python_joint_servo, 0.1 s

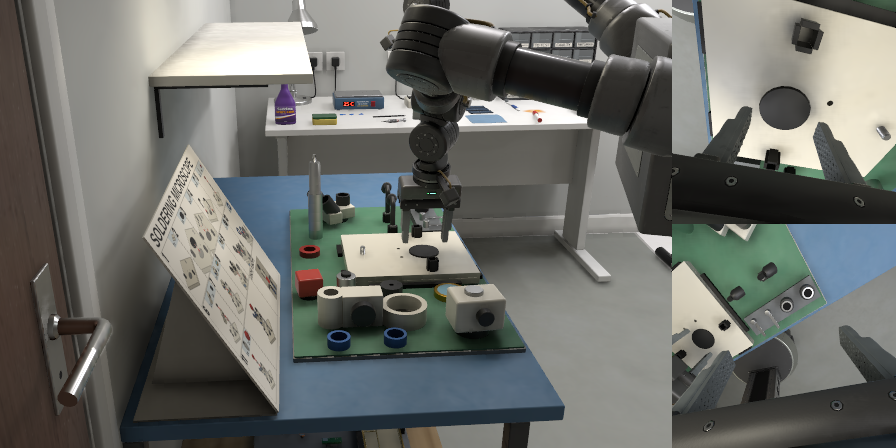R joints 130 34 -123 103 -75 29 153, 518 -295 1045, 0 0 -100, 0 -100 0, 110. L joints 103 -5 -116 97 -53 4 121, 468 -63 848, 6 -17 -98, 95 32 0, 65. Torso joints 678. Camera 304 1162 1360, 25 -89 -37, -96 -27 -1
right.servo_j([2.263, 0.601, -2.140, 1.800, -1.306, 0.510, 2.675])
right.gripper.move(0.110)
left.servo_j([1.789, -0.091, -2.020, 1.689, -0.923, 0.062, 2.118])
left.gripper.move(0.065)
torso.move(0.678)

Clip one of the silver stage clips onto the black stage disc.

right.servo_j([2.264, 0.601, -2.141, 1.799, -1.307, 0.512, 2.674])
left.servo_j([1.876, -0.052, -2.008, 1.751, -0.933, 0.129, 2.004])
torso.move(0.677)
